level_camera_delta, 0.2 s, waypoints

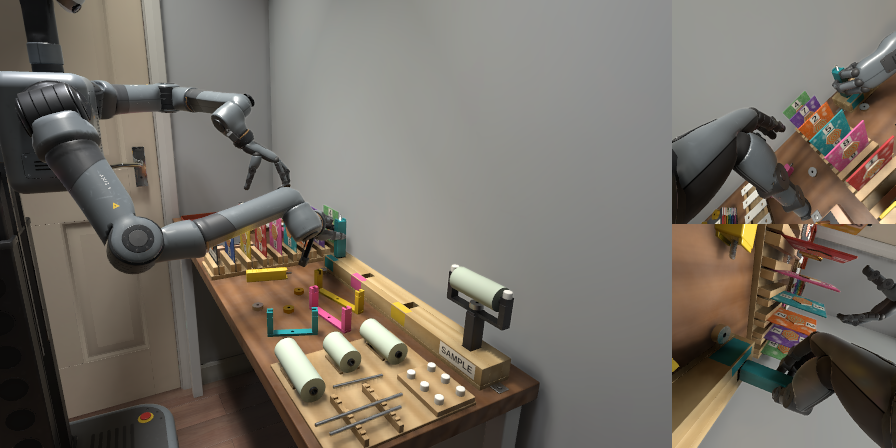R 11 374 1134, 76 37 54, -57 -2 82, 16, tips 16 31 123, 25 64 125, 6 64 124, -14 43 56. L -204 270 1284, 0 100 0, -95 0 -31, 96, tips 17 13 122, 29 -106 123, 6 -107 125, -18 -107 121. Base. Camera 476, 0 29 96, 100 -2 0

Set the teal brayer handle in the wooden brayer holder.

R504500502500499500486t505526490i499486495m500488495r500500500 L500500500 B500500500
